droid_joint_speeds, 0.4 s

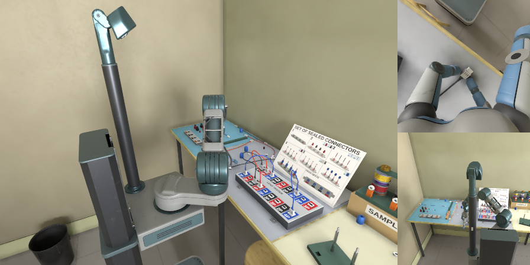R joints 36 -94 43 94 0 42 -21, 422 263 18, 0 0 -100, 19 98 0, 25, tips 0 -22 158, 124 0 138, 0 21 158, -124 0 138. Torso joints 591. Base. Camera -129 -678 731, 39 83 -40, 89 -45 -5

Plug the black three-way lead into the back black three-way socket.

[0.00, 0.00, 0.00, 0.00, 0.00, 0.00, 0.00, 0.92, 0.000, 0.013, 0.000, 0.000, 0.000, 0.000, 0.000, -0.015, 0.002, 0.000, 0.000, 0.000, 0.000, 0.000, 0.000, 0.000]
